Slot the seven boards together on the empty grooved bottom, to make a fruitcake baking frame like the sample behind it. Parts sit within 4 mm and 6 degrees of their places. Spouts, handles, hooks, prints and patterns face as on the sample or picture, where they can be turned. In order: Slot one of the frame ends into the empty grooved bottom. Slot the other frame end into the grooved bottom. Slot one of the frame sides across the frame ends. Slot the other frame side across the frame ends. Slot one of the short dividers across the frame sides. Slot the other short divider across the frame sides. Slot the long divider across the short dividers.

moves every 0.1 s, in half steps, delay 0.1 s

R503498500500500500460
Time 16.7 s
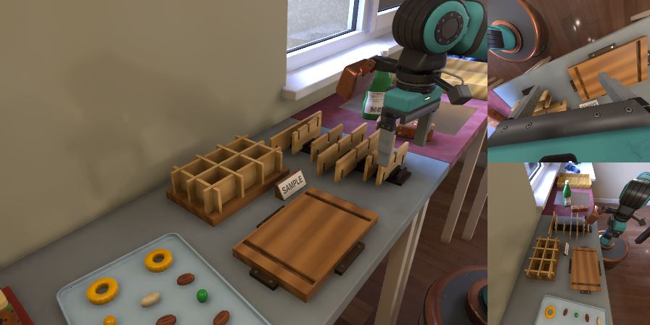C530 R575583398500600500420500440110

R505498506501498501460
R509500519501494501460
R513502535504482504460
R515506552507470507460
R515508562511458512476
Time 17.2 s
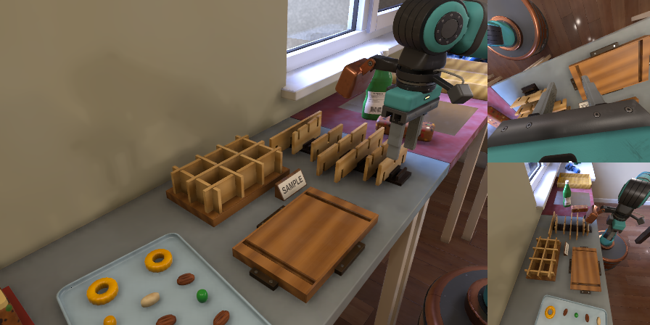C530 R576584401499600501423500436039

R517508566512454513500
R518508567512450513500
R517508566512450513500
R517508566511450515500
R517506566510450517500
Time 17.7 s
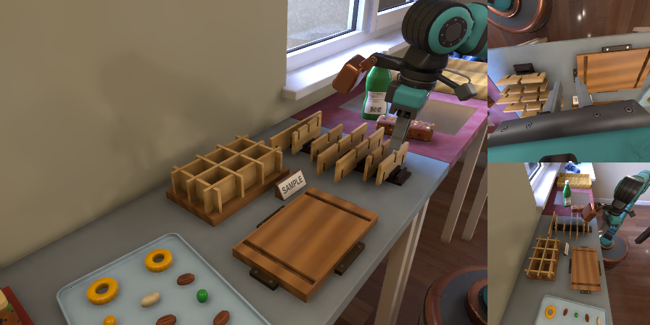C530 R578586413490599506446500416026

R517506566509450519500
R517506566506450519500
R517506563506450519500
R517508563505450517500
R515508562503450519500
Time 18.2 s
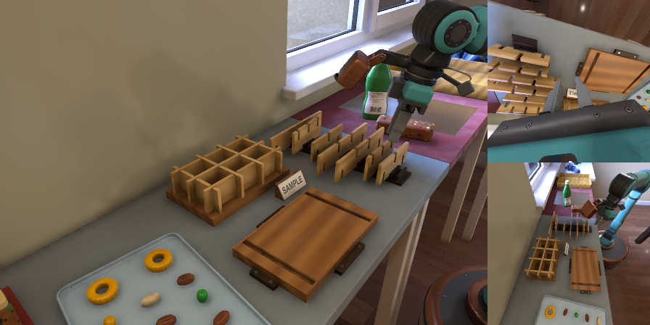C530 R581587425477597505476500403026

R515508562503450519500
R515508562501450518500
R517510560501450518500
R517510560499450520500
R517512557498448518500
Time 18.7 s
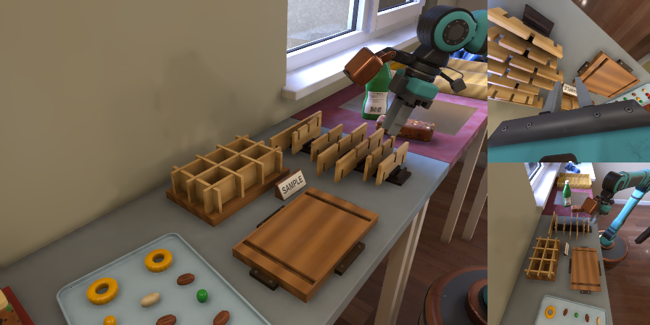C530 R583590437466594497509500400026

R517512557496448520500
R519514556495450518500
R519518556494450517500
R517520555494450517500
R517524552491450517500
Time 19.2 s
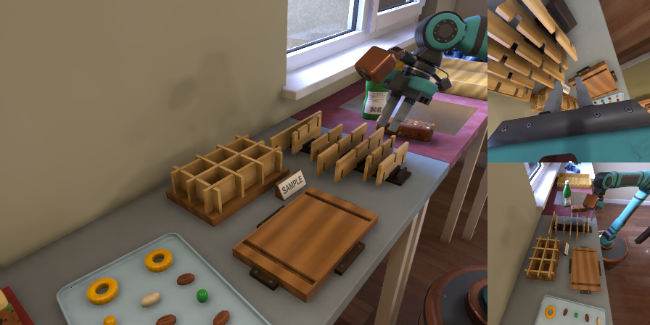C530 R586593448459589481542500409026

R517526549491450517500
R519532545489450515500
R517538539491452514500
R513538529491462511500
R509536519494474505500
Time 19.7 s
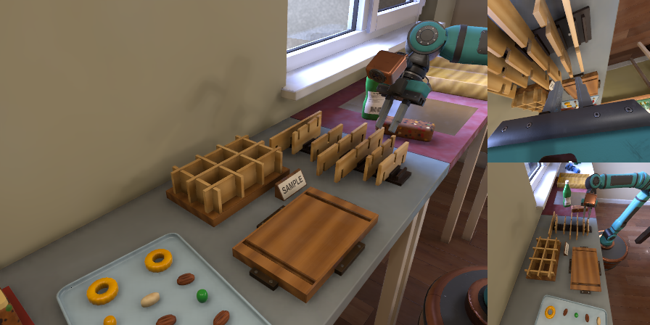C530 R589599457459583462568500427026

R505524509497486503500
hold
hold
hold
hold
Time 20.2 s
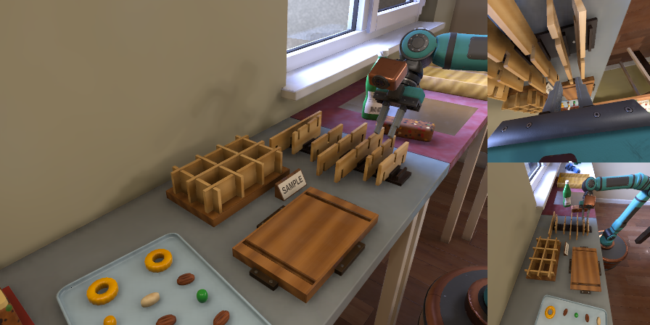C530 R590603459461581457575500433026

hold
hold
hold
R504496499
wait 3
R501500499
R502508496
R502520496
R502536496
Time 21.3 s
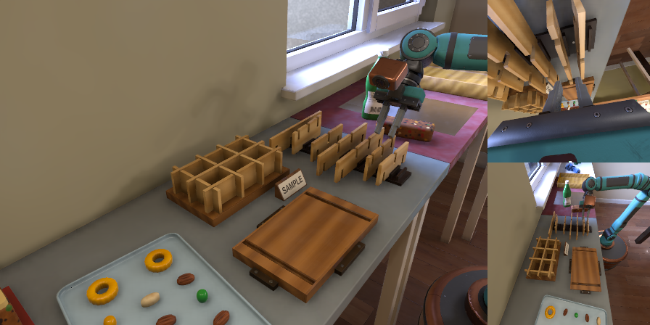C530 R590603459461581457574500433026

R500546497
R501550499
R501548499
R501538499
R501526499
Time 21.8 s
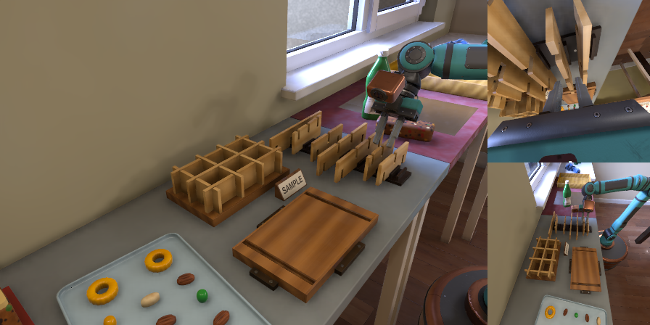C530 R590611458461581457575500433026

R501514499
hold
hold
hold
hold
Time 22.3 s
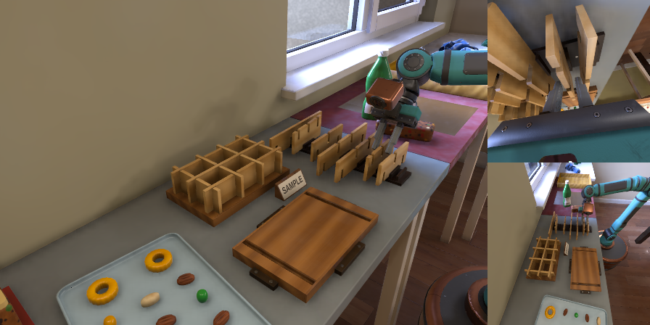C530 R590615458461581457574500433026

R501498499500500500475
hold
hold
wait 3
R503486500
R503468500
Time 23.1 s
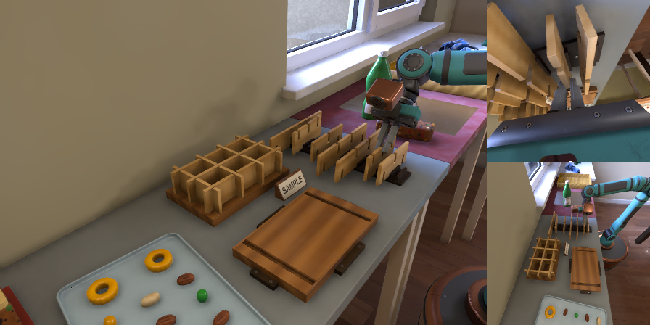C530 R590615458461581457574500433008

R503436500
R500406497
R492388488500504500500
R480386475500510500500
R457402450499524501500
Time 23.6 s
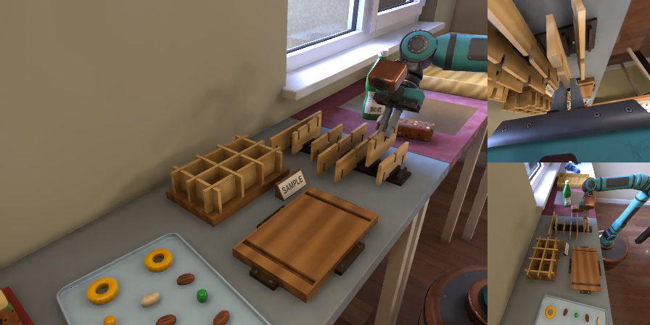C530 R589601458461581457574500433008

R436424426499536501500
R417450408499546501500
R407470398500552503500
R403484393500554503500
R402492392500554503500
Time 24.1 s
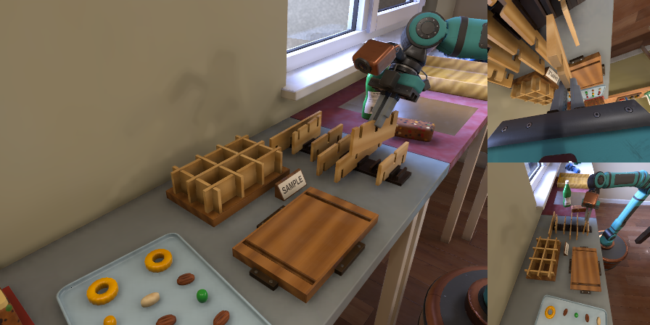C530 R576590444452582468555500417008

R402496392500554503500
R402498392500554503500
R405498392500554503500
R405498392500554503500
R405496392500554503500
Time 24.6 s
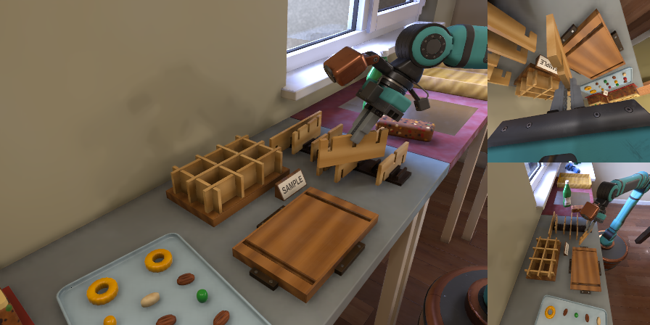C530 R558589424444582487522500403008

R405496392500554503500
R406498394500554503500
R407498392499554501500
R409496394499554501500
R409496394499554501500
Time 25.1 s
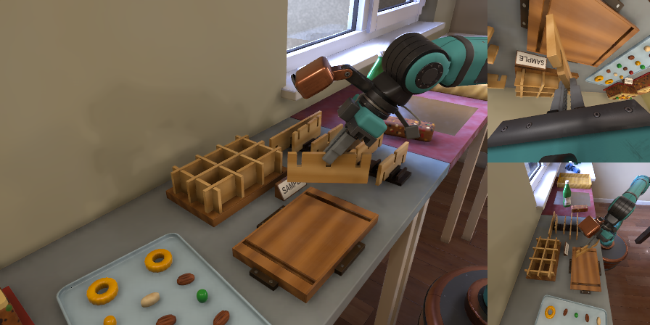C530 R539589404443582507487500401008

R410500395501554501500
R410504395501554501500
R414518397501554501500
R418532401501554501500
R430556415500552500500
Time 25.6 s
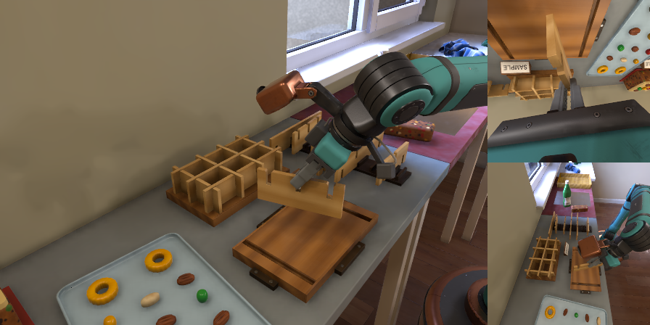C530 R522591385449582527454500411008

R447574432500546500500
R465582456500534500500
R483578475
R495562488
R502544496
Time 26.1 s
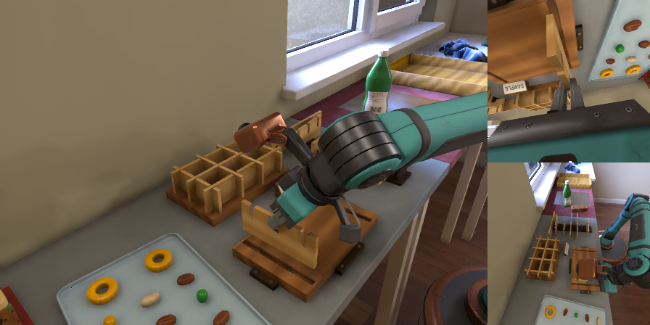C530 R513604374457581539433500425008

R501526499
hold
hold
hold
hold
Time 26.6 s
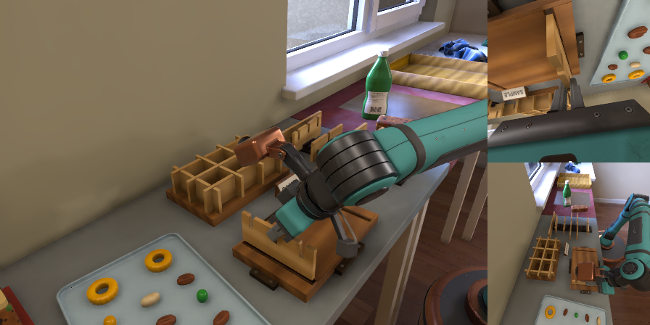C530 R513609374457581539433500426008

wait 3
R506494500
hold
hold
R503498500
R503502500
R503506500
R503508500
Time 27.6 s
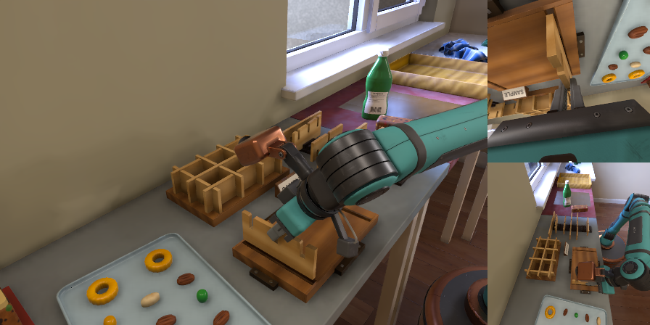C530 R513609374457581539433500426008

R503510500
R503510500
R503510500
R503510500
R503510500
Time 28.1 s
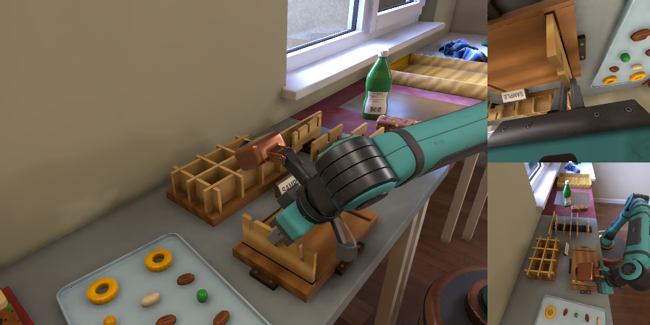C530 R513612374457581539433500426008

R503510500
hold
R503502500
hold
hold
R503498500500500500516
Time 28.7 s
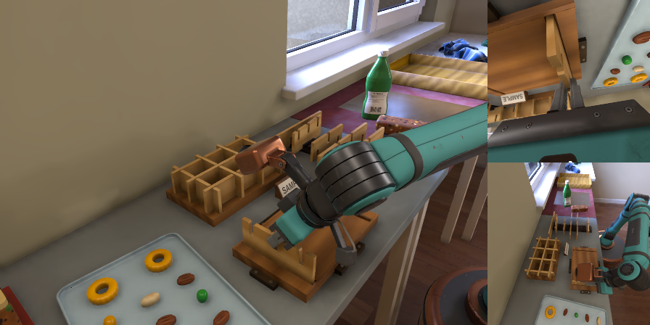C530 R513613374457581539433500426008

R503496500
R503494500
R503488500
R504476499
R504464502
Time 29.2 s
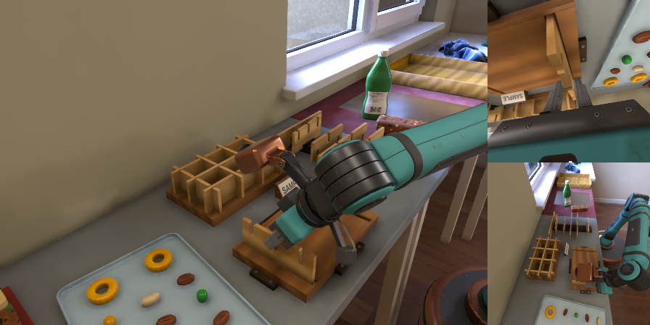C530 R513613374457582539433500426024

R507444510501496501500
R509428524501490501500
R516426559500476500500
R524436592500464500500
R531456620500454500500
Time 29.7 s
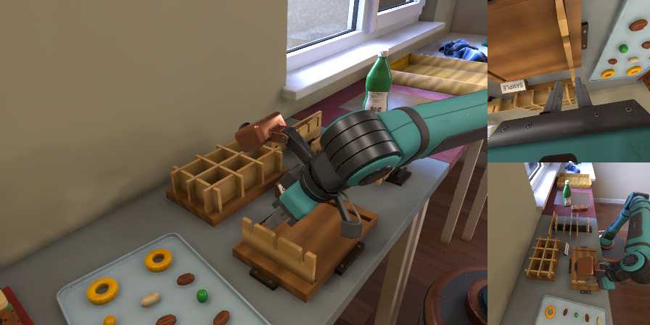C530 R514603378455581536438500422024

R537472636499448501500
R540484642500446503500
R540492642500446503500
R541494644500446503500
R541496644501446501500
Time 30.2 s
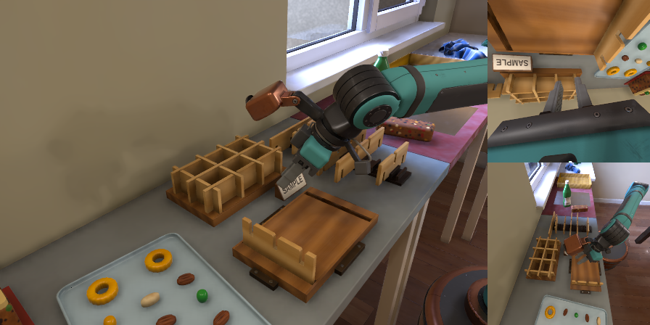C530 R520599404445581519467500405024

R541496644501446501500
R541496644501446501500
R543496642500446500500
R544496644500446500500
R544496644500446500500
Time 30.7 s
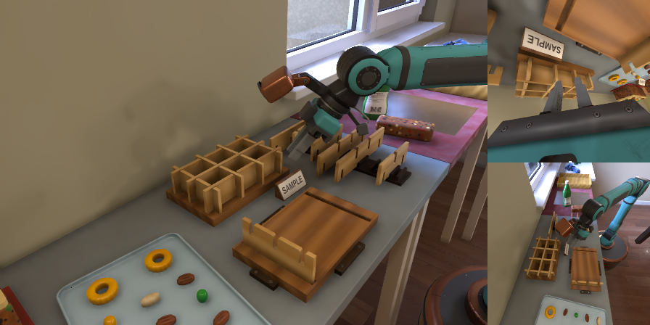C530 R527599431442581499502500400024

R544496644500446503500
R544496644500446503500
R544496644501444501500
R547496644501444501500
R547496644500444500500
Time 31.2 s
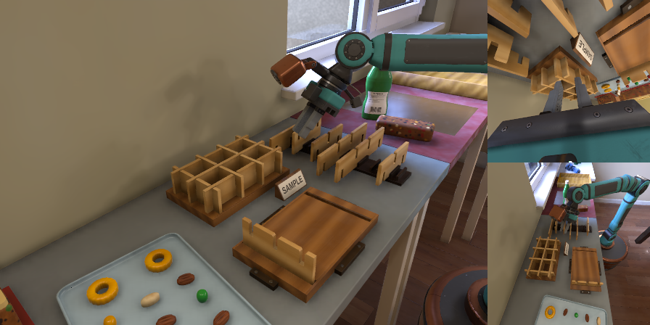C530 R535599458445581478537500407024

R547498644500446500500
R547500644500446500500
R544506638500448500500
R542514627500452500500
R536522605500460500500
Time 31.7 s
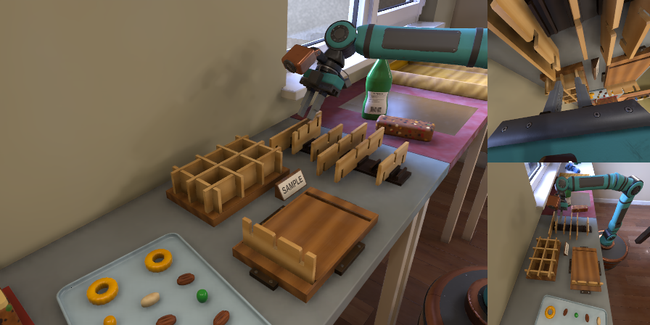C530 R543599485456581461567500425024

R529530579501468499500
R519532550501480499500
R511528527501488499500
R508520512
R504510504
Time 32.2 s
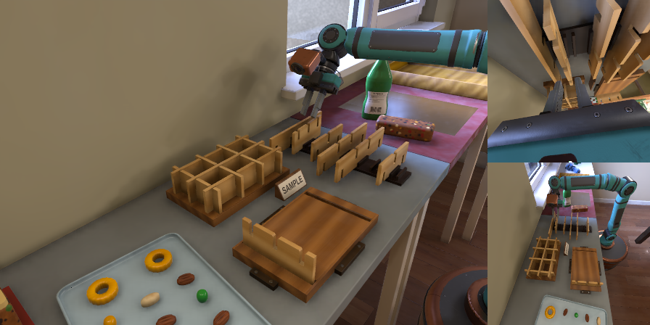C530 R547604498463581454578500438024

hold
hold
hold
R503504500
R503514500
R503526500
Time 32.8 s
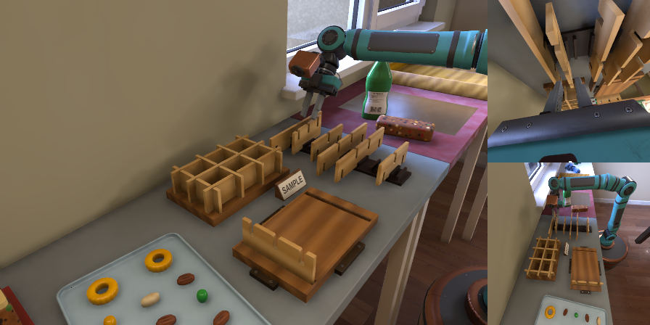C530 R547606498464581454579500438024

R503536500
R503538500
R503536500
R501526499
R501518499
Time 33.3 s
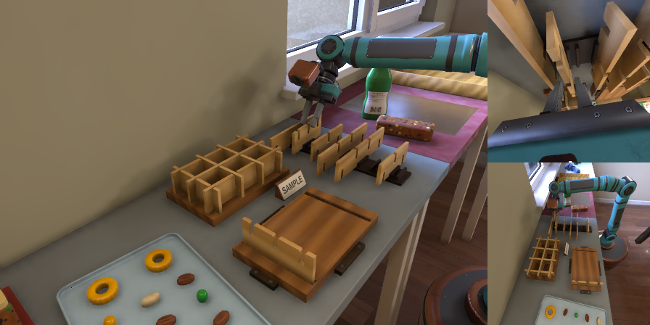C530 R547613498464581454579500438024

hold
hold
hold
hold
R503496500500500500476
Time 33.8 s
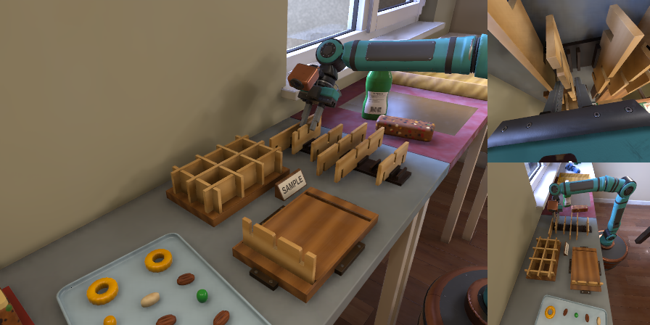C530 R547615498464581454579500438024

hold
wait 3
R504498499
hold
hold
hold
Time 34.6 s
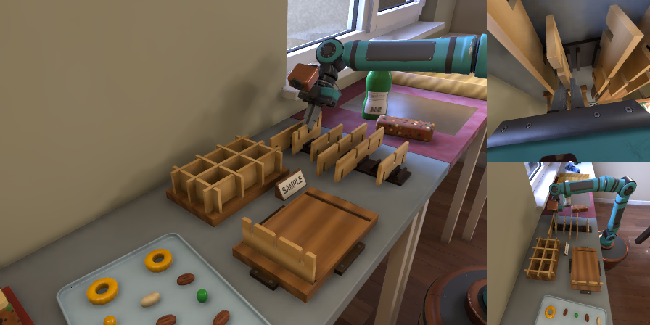C530 R547615498464581454579500438008

R503484500
R503466500
R503432500
R503402497
R503386486500506500500
R504388469500512500500
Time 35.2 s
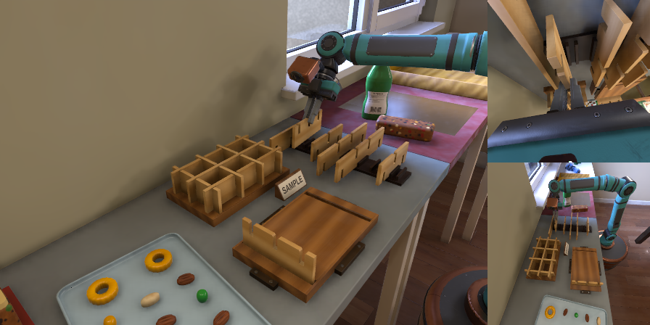C530 R547608498464581454579500438008

R504408445499526501500
R504430424499538501500
R501452409500548503500
R503468402501554501500
R503482400501556501500
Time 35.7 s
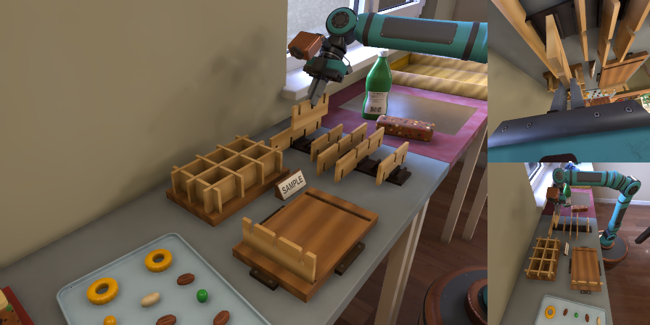C530 R547591489457581460567499426008

R505490398501556501500
R505494398500556503500
R505496398500554503500
R505496398499554501500
R506496397499554501500
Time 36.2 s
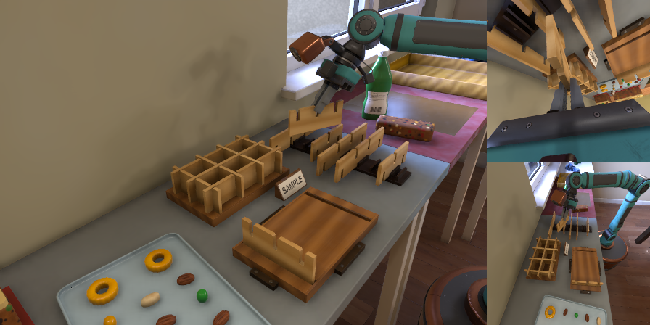C530 R547590470446581479536500407008

R508496398500556500500
R508496398501556501500
R508494398501556501500
R508494398500554503500
R509496397499554501500
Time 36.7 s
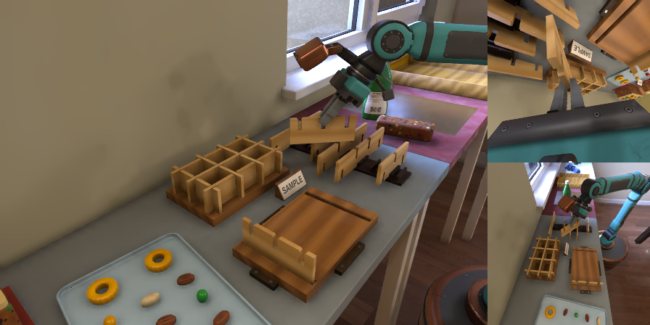C530 R547590451442581500501500400008

R509498397499554501500
R510502399499556501500
R510508399500556500500
R510520401500556500500
R510534407500554500500
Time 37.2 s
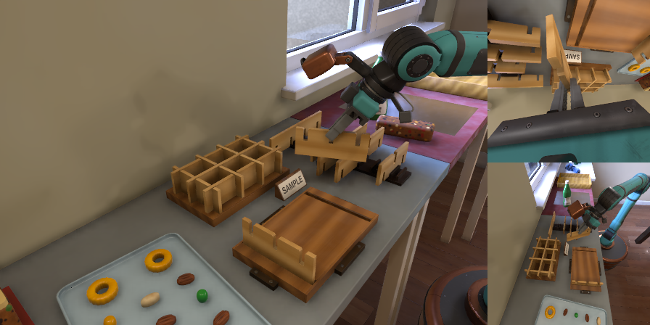C530 R549590432445581520466500406008

R511552420500554500500
R510568434500550500500
R509576454500538500500
R507576472500524500500
R506562486
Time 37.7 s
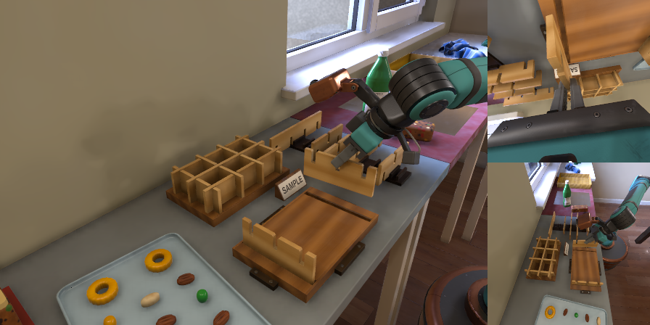C530 R550600417454581537437500422008

R505546493
hold
R503512500
R503502500
hold
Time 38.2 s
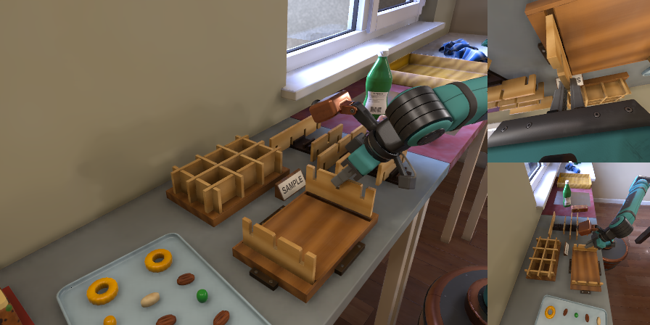C530 R550609415457581539433500426008

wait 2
R503498500
R503502500
R503506500
R503508500
R503510500
R503510500
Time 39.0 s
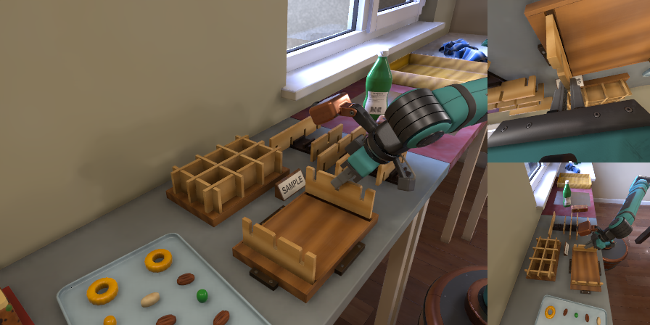C530 R550610415457581539433500426008

R503512500
R504512499
R503510497
R501508499
R501506499
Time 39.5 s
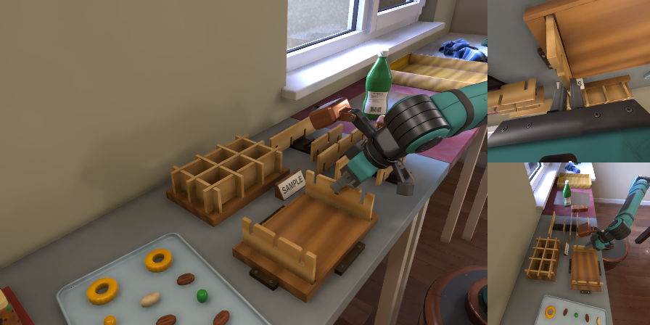C530 R550613415457581539433500426008

hold
R503502500
hold
hold
R503500500500500500518
R503498500
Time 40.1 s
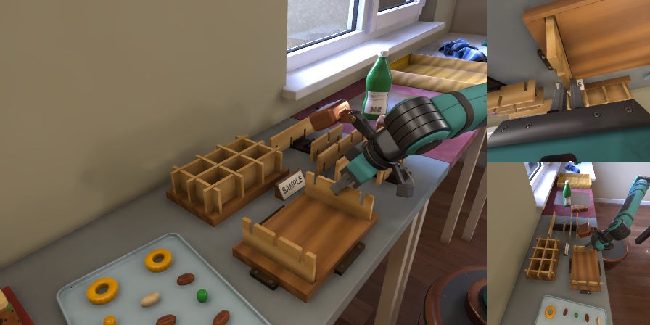C530 R550614415456581539433500426008

R503496500
R503488500
R503478500
R503464500
R505446506500494500500
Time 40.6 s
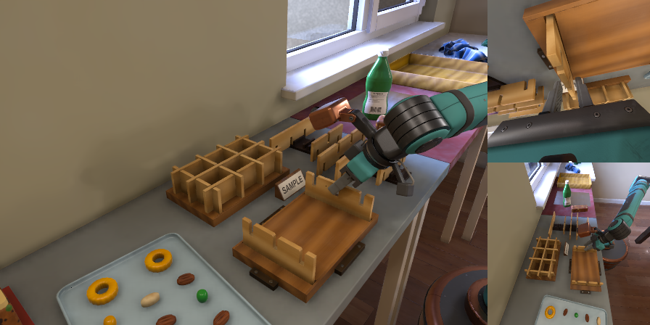C530 R550613415456581539433500426026

R511432515500486500500
R517432528500474500500
R524442541500462500500
R527460551500452500500
R531472558499448501500
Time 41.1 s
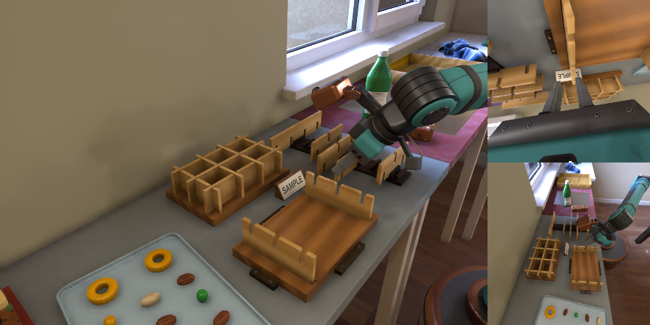C530 R552602420452581533444500417026

R534480561500446503500
R535484563500446503500
R537490561500446503500
R535492563500448500500
R537496561500448500500
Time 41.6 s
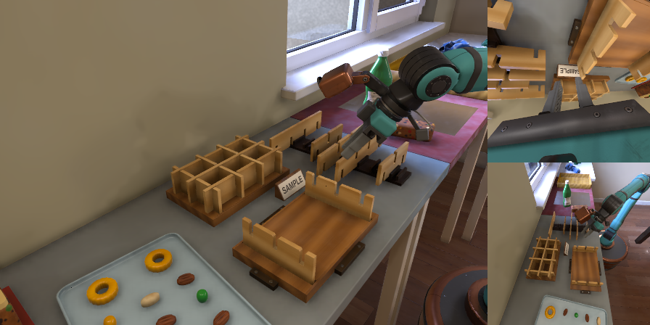C530 R558599431443581514476500403026

R538496563501446501500
R538496563501446501500
R538498563501446501500
R538496563500446500500
R541498563500446500500
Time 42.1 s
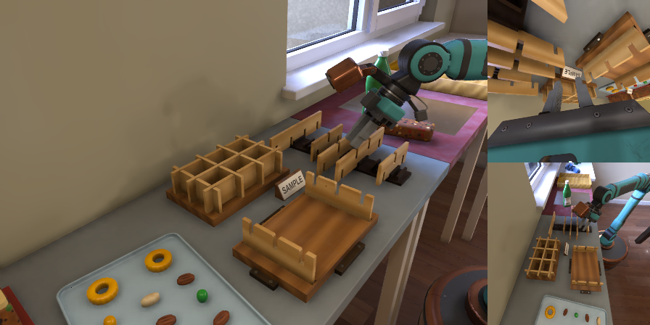C530 R564599443442581494510500401026

R541498563500446500500
R541500563500446500500
R540504561500446500500
R540508561500446500500
R540512561500446500500
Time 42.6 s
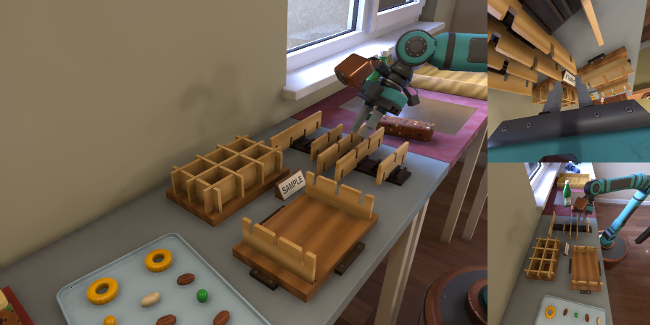C530 R572600455448581474544500410026

R540518559500446500500
R536528554500450500500
R532538544500456500500
R523538531500470500500
R515532516500482500500
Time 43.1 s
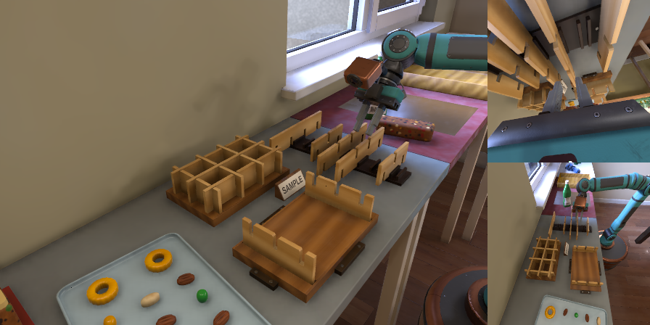C530 R578604465458581459570500429026

hold
hold
hold
R501500499
hold
hold
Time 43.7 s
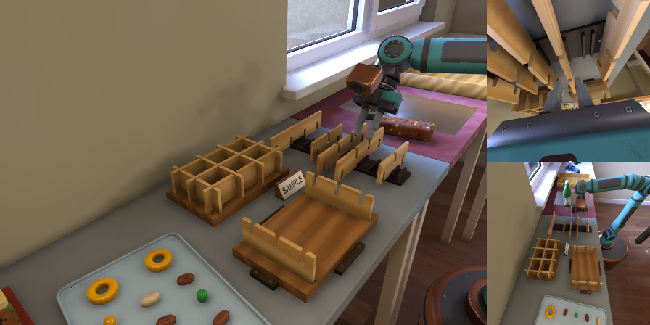C530 R579608467461581457574500433026

hold
hold
R501498499
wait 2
R501508499
R501520499
R501534499
R501544499
R501546499
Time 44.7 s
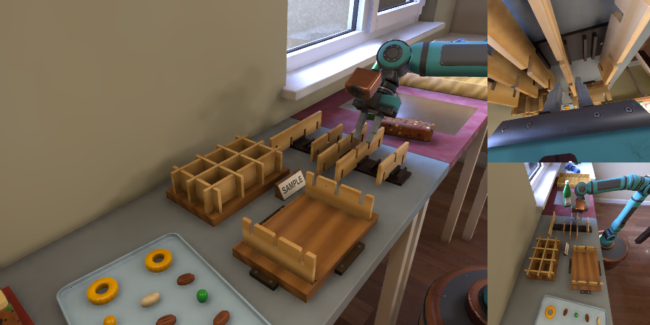C530 R579611467461581457574500433026

R503544497
R501534499
R501524499
hold
hold
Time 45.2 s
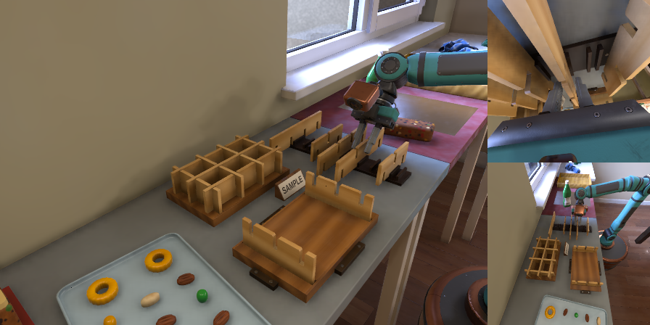C530 R579619467461581457574500433026

hold
hold
R503498500500500500474
hold
hold
hold
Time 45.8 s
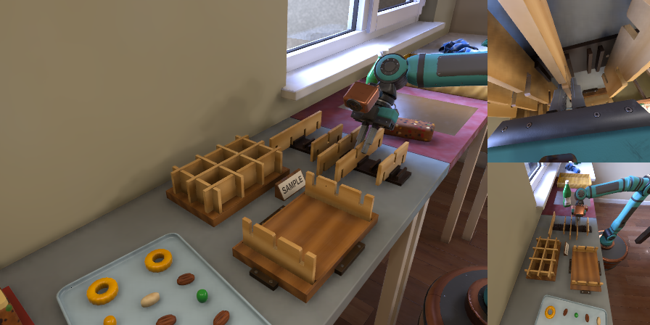C530 R579619467461581457574500433009

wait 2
R501486499
R503470497
R503438497
R502410496
R489390485
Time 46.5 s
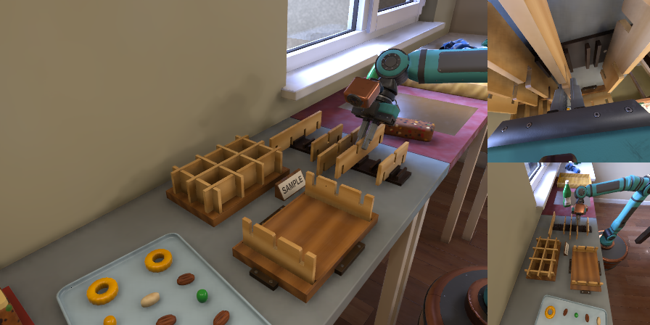C530 R579615467461581457574500433008

R475384469
R450400442
R430424420
R414452402
R405472392
